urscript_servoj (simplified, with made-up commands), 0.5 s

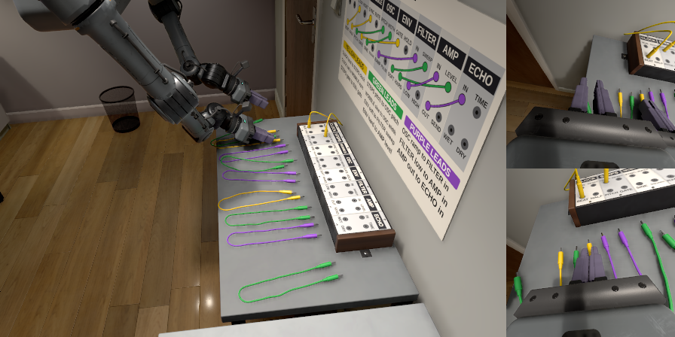R joints 30 -3 -114 53 52 -57 -110, 445 56 20, 86 0 -51, 0 -100 0, 5. L joints 15 42 -81 98 47 -42 -131, 442 206 76, 81 3 -58, 3 -100 0, 16. Torso joints 670. Base. Camera 340 -974 729, 3 78 -63, 100 -8 -5
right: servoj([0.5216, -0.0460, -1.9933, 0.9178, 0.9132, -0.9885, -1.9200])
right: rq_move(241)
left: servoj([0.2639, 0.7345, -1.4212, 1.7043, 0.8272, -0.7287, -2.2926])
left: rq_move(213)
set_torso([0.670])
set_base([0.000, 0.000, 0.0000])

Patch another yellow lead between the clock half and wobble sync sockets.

right: servoj([0.6420, 0.1819, -1.9441, 1.3952, 0.9466, -1.1587, -2.1043])
right: rq_move(255)
set_base([0.000, 0.000, -0.0001])
